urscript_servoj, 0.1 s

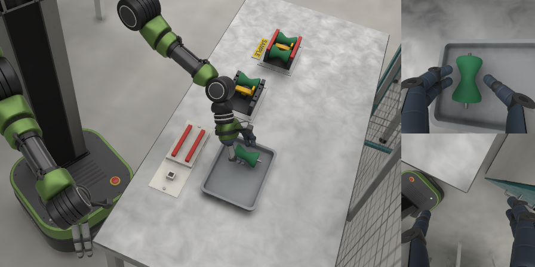R joints 4 33 48 20 -114 30, 596 -222 94, 4 1 -100, 84 -54 3, 126, tips 0 -75 146, 12 74 147, -12 74 147. L joints 9 17 60 33 -45 72, 680 317 54, 46 37 -81, 41 -90 -18, 52, tips 0 35 146, 12 -34 146, -12 -34 146. Torso joints 816. Base. Camera 1127 -413 1173, -41 47 -78, 67 74 9
servoj([0.0729, 0.5708, 0.8386, 0.3500, -1.9863, 0.5309]) # right
rq_move(0) # right
set_thumb([0.000, -0.075, 0.146]) # right
set_index([0.012, 0.074, 0.147]) # right
set_middle([-0.012, 0.074, 0.147]) # right
servoj([0.1638, 0.2959, 1.0539, 0.5842, -0.7852, 1.2572]) # left
rq_move(149) # left
set_thumb([0.000, 0.035, 0.146]) # left
set_index([0.012, -0.034, 0.146]) # left
set_middle([-0.012, -0.034, 0.146]) # left
set_torso([0.816])
set_base([0.000, 0.000, 0.0000])

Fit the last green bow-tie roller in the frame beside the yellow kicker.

servoj([0.0731, 0.5701, 0.8401, 0.3500, -1.9870, 0.5309]) # right
servoj([0.1700, 0.3137, 0.9793, 0.6207, -0.7413, 1.2028]) # left
rq_move(192) # left
set_thumb([0.000, 0.023, 0.146]) # left
set_index([0.012, -0.022, 0.146]) # left
set_middle([-0.012, -0.022, 0.146]) # left
set_base([0.000, 0.000, -0.0001])
